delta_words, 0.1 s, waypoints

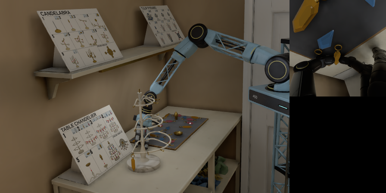R -84 773 1876, -32 94 -13, 20 -7 -98, 10, tips 0 -20 157, 30 108 169, 0 13 159, -30 110 169. Base. Camera 788, -1 26 97, 100 5 0

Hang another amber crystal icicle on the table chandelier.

R down 2 tipaway 0 close 10t500506498i500495503m500491496r500494504 B500500500
